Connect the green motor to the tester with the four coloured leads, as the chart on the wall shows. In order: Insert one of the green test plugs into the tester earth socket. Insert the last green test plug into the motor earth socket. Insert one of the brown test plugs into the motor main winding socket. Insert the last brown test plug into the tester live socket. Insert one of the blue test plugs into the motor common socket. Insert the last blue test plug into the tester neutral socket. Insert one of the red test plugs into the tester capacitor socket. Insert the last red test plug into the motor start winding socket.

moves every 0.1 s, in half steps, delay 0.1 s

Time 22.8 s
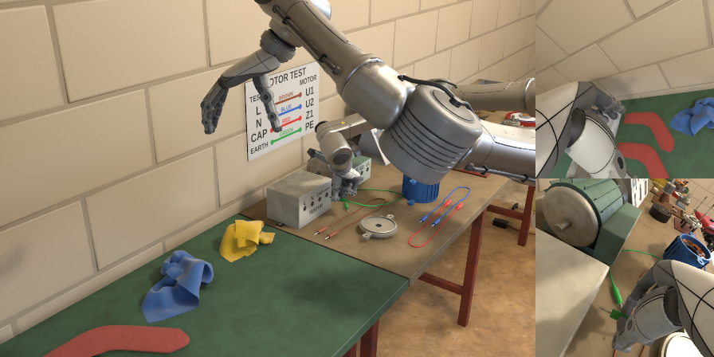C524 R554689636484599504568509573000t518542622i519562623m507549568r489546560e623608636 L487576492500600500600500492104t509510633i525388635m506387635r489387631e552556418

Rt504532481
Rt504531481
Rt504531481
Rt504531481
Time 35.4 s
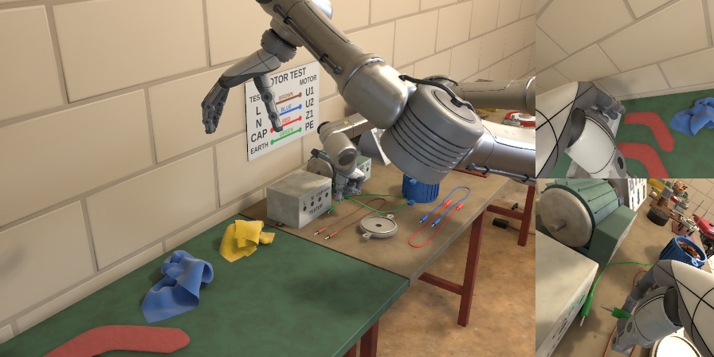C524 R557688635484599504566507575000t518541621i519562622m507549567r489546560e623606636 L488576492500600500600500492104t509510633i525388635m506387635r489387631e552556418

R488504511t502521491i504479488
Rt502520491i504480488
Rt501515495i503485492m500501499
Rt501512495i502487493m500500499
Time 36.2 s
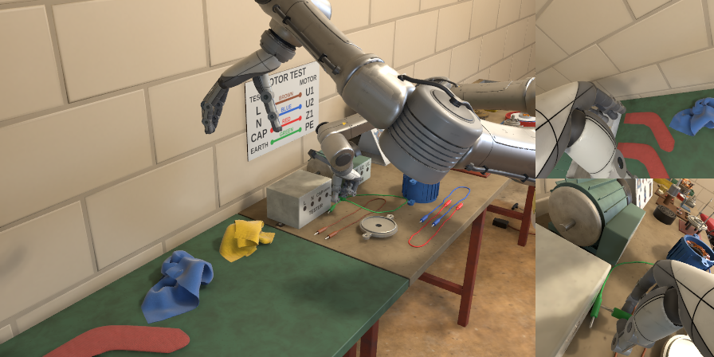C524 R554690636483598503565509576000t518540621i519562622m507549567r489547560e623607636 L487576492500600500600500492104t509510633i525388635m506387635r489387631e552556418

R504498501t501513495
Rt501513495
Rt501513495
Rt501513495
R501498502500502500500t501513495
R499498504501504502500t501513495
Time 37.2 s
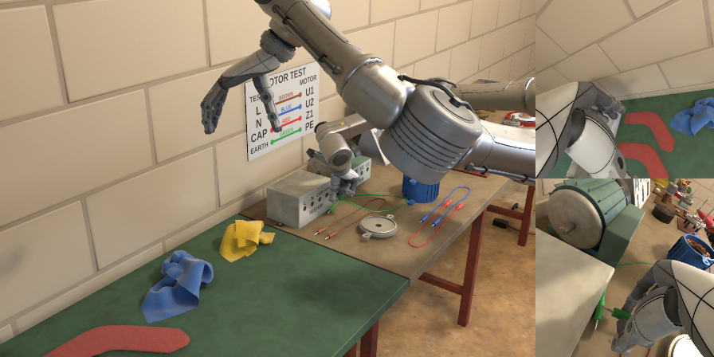C524 R553690638482598505567509574000t518540621i519562622m507549567r489546560e622607635 L487576492500600500600500492104t509510633i525388635m506387635r489387631e552556418

R499498502t501513495
R499500502t501513495
R499500504t501513495
R501498504t501513495
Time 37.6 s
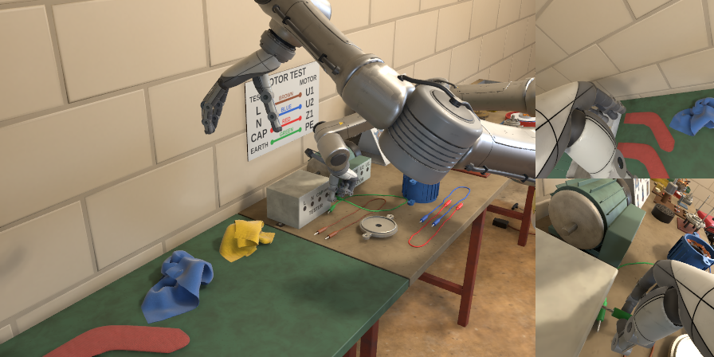C524 R552690638482598505568509573000t518540621i519562622m507549567r489546560e621607634 L487576492500600500600500492104t509510633i525388635m506387635r489387631e552556418

R498496506t501515494i503485492
R498498508t502518492i504482489
R502498501t502523489i504477485
R502498501t502525488i504476484
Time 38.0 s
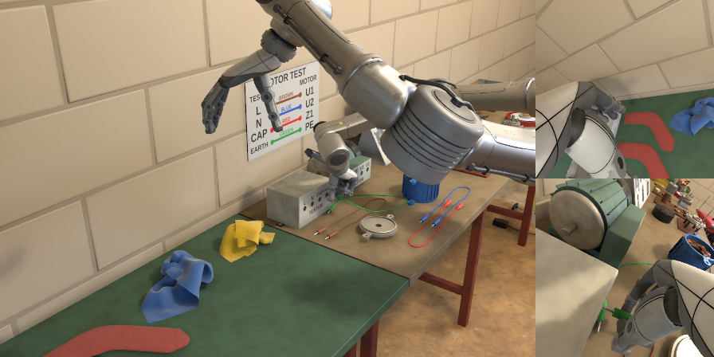C524 R552690639482598505568509573000t518541621i519562622m507549567r489546560e621607634 L488576492500600500600500492104t509510633i525388635m506387635r489387631e552556418

Rt502525489
Rt502525489
Rt503524489i505476484
Rt503524488
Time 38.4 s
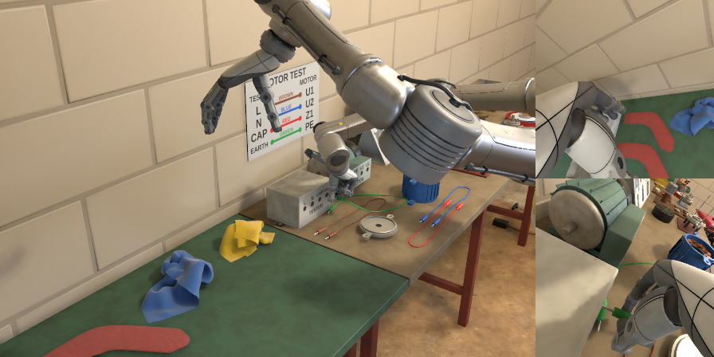C524 R552690638482598505568509573000t518541621i520562622m507549567r489546560e621607634 L487576492500600500600500492104t509510633i525388635m506387635r489387631e552556418

Rt502526487i505475483
Rt503529485i506472480
R503498503t504530484i507471479
R506498502t503530484
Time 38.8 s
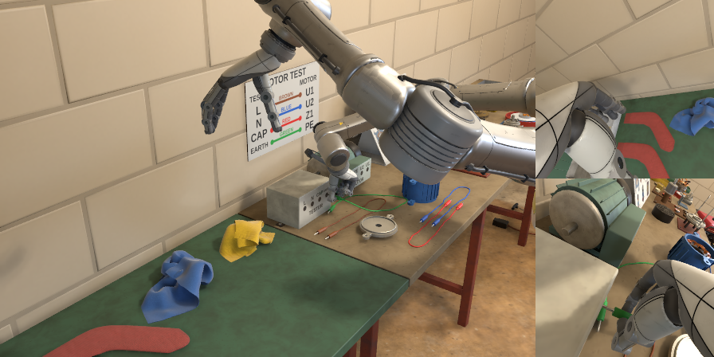C524 R552690638482598505568509573000t518541621i519562622m507549567r489546560e621607634 L487576492500600500600500492104t509510633i525388635m506387635r489387631e552556418

R509498498t503530485
R509498496505496506500t503529486i507472480
R507496498511492514500t502524489i505475484m500500499r500501499
R502496501509492511500t501519492i504480488m500501498r500501498
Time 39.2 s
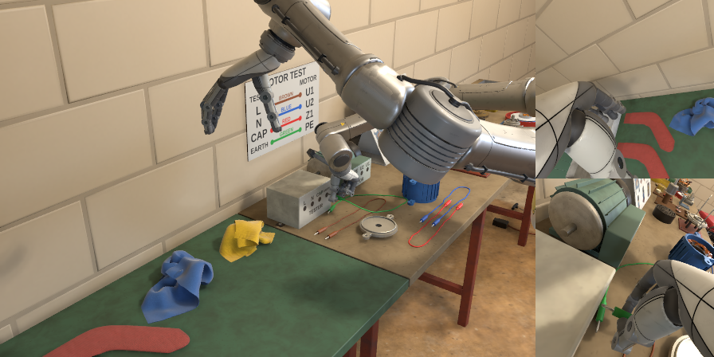C524 R552690638479598507566509575000t518541621i519562622m507549567r489546560e622607635 L487576492500600500600500492104t509510633i525388635m506387635r489387631e552556418

R499496504t501514495i503484492
R499498504t501515495i503484491
R498500506t501513495i502486492m500499501r500500501
R498500506t501514495
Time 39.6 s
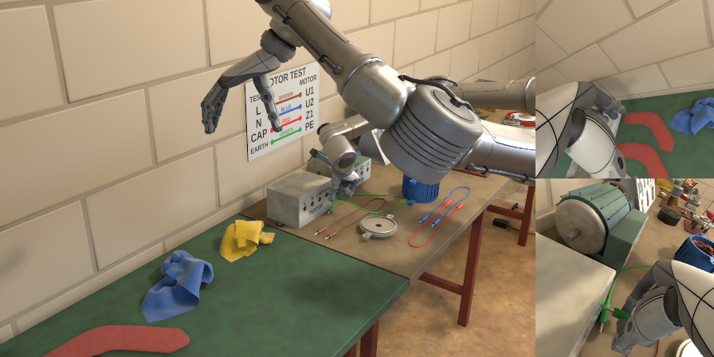C524 R552689639476597509564509577000t518540622i519562622m507550566r489547558e623606636 L487576492500600500600500492104t509510633i525388635m506387635r489387631e552556418

R498498506t501517493i503483490
R504498501t502521490i504479486m500500501
Rt502522490i502478486
R502498501t502522490i502478486
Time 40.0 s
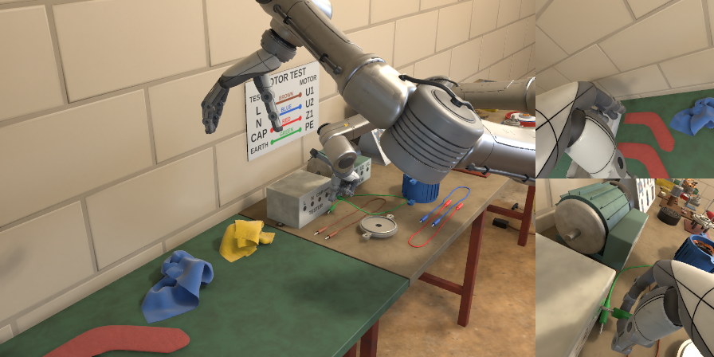C524 R552690639475596509564509577000t518541621i520562622m507549567r489547559e623606636 L488576492500600500600500492104t509510633i525388635m506387635r489387631e552556418

Rt502522490
Rt502522490
Rt502522490
Rt502519493i504481490
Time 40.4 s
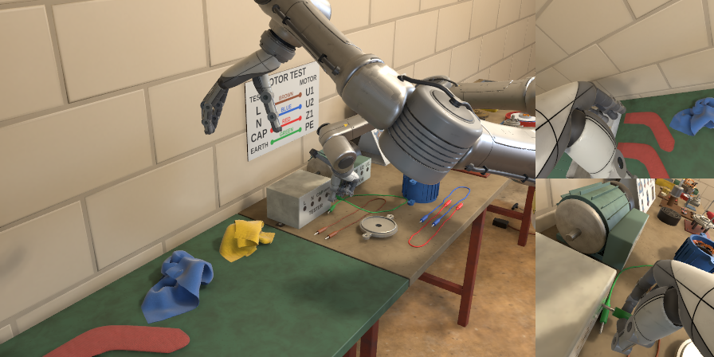C524 R552690639475596509564509577000t518541621i519562622m507549567r489547559e623606636 L487576492500600500600500492104t509510633i525388635m506387635r489387631e552556418

R504498499t501514495i503485493
R507498496t501514495
R513498491t501514495
R515498490t501515494
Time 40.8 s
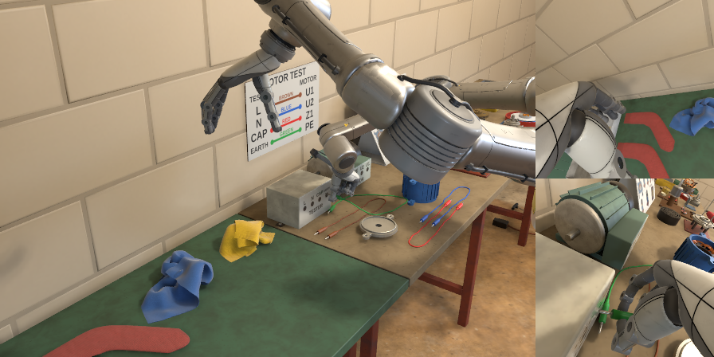C524 R552690638475596509564509577000t518540622i526561623m507549567r489547559e623606637 L487576492500600500600500492104t509510633i525388635m506387635r489387631e552556418

R515498492
hold
hold
R502498499
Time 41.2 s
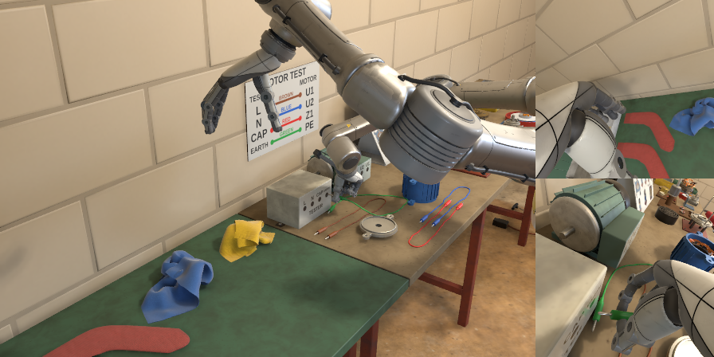C524 R554689637475596509564509577000t518541622i526561623m507549567r489547559e624606638 L487576492500600500600500492104t509510633i525388635m506387635r489387631e552556418

R502498499
hold
Rt504515494i496485491
R513502504
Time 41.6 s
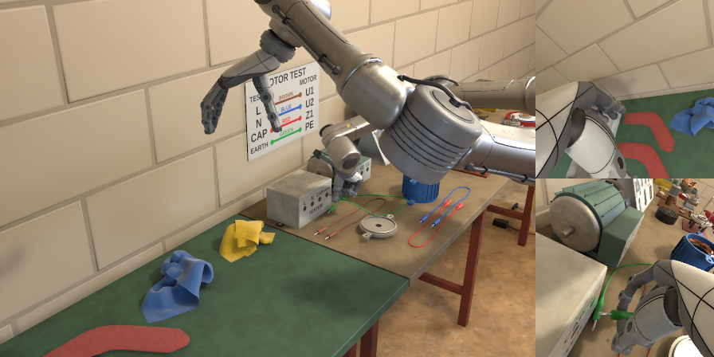C524 R554689637476597509564509577000t518541622i526561623m507549567r489547559e624606637 L487576492500600500600500492104t509510633i525388635m506387635r489387631e552556418

R526506510499498496500t505515494i498485491
R547512518500498492500t505515494i501486492
R566516524499496489500t505516494
R579522529498496485500t505516493r500499501
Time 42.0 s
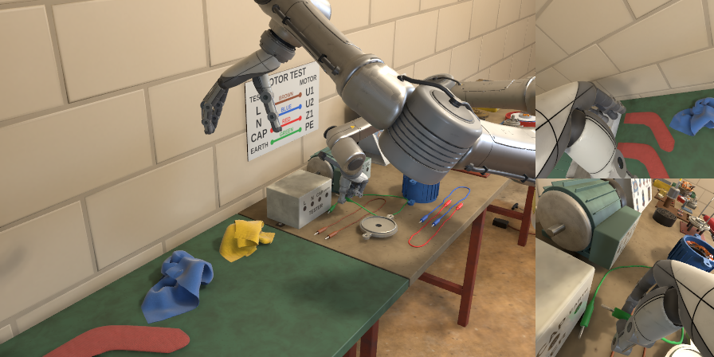C524 R561692639479597509563506577000t518540622i519562622m507549567r489547559e627606640 L487576492500600500600500492104t509510633i525388635m506387635r489387631e552556418

R585524531499496483500t505520492i503482490
R570530525498496487500t506523489i504479487
R546536515498498491500t506526487i505476484
R523534507t506524489i505479487r500501499
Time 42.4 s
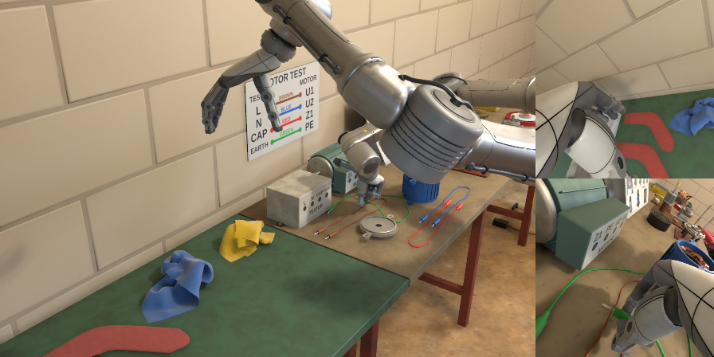C524 R577698645489599507561501579000t518541622i519561622m507549567r489546560e636607647 L488576492500600500600500492104t509510633i525388635m506387635r489387631e552556418

R508526502t504517493i503484491m500500499
R504514501t502508498i501492497
R504506501t500499500i499500500m500500501r500499501
Ri499500500m500500501
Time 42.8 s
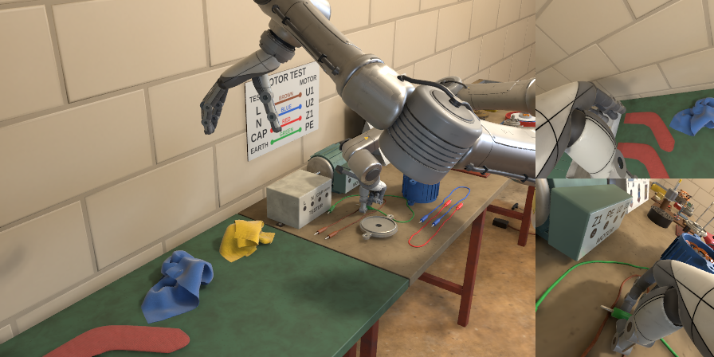C524 R578703645490599507561500579000t518540622i520562623m507549567r489547559e637610646 L487576492500600500600500492104t509510633i525388635m506387635r489387631e552556418

Rt500500499i500500499
Rt500500499i500500499
Rt500499499i499501499
Rt499496500i499504500
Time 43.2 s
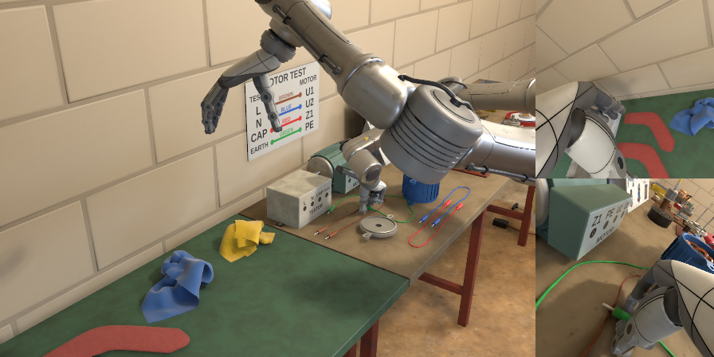C524 R578703645490599507561500579002t518538621i519564623m507549568r489546560e637610646 L487576492500600500600500492104t509510633i525388635m506387635r489387631e552556418

Ri499504500
Ri500502500
Rm500500501r500500501
Rt500499500m500499506r500498505
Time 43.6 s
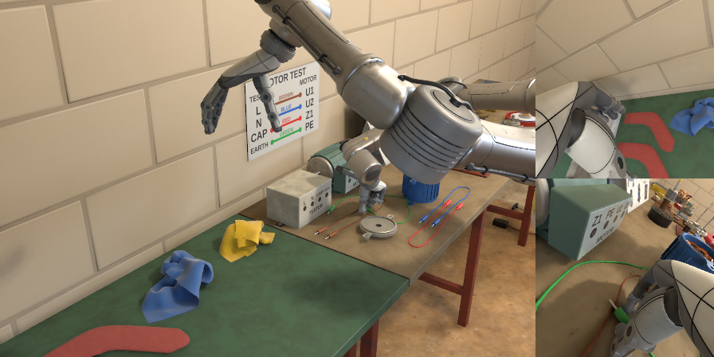C524 R578703645490599507561500579008t517534622i518567623m507549568r489546561e637610646 L487576492500600500600500492104t509510633i525388635m506387635r489387631e552556418

Ri500501501m500498508r500499506
Rm500498508r500499506
Rt500499501m500500506r500499505
Rr500499504
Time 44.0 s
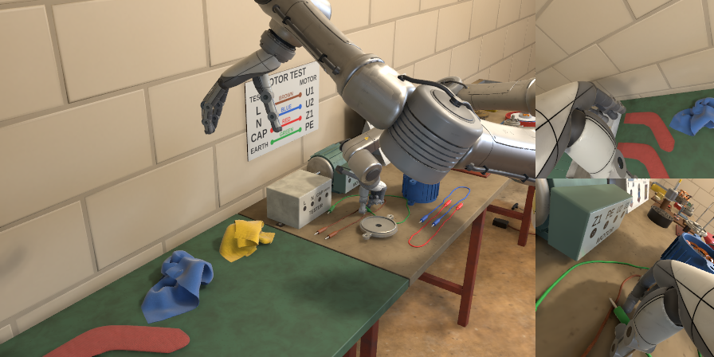C524 R578703645490599507561500579007t517534622i519568623m507547577r489545568e637610646 L487576492500600500600500492104t509510633i525388635m506387635r489387631e552556418

Rm500500502
Ri499501501
hold
R502498499500502500500
